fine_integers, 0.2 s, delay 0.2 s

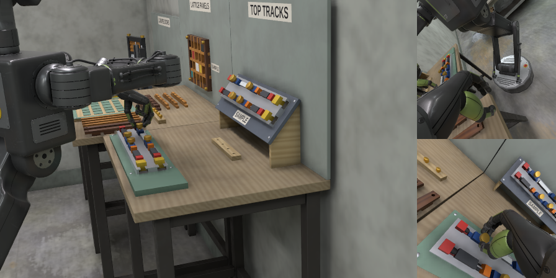R 479 12 67, 0 0 -100, 84 -55 -1, 17, tips 15 31 124, 23 62 125, 6 63 125, -10 43 56, -22 42 51. L 403 322 65, 0 0 -100, 66 75 0, 30, tips 15 -24 124, 24 -69 125, 6 -70 125, -10 -40 66, -21 -39 60. Base. Camera -781 -1276 516, 75 59 -28, 60 -80 -6
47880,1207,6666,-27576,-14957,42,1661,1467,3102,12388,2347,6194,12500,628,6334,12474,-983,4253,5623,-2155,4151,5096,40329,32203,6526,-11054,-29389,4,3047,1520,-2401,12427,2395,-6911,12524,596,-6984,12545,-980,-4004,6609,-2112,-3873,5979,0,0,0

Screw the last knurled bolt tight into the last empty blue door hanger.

47866,1101,6659,-28626,-12880,70,195,1677,4486,11950,2269,5539,12316,592,5619,12233,-998,4246,5650,-2116,4152,5089,40313,32156,6535,-11057,-29389,5,3047,1532,-2392,12429,2392,-6895,12521,593,-6978,12542,-984,-4002,6596,-2085,-3867,5985,2,0,-3
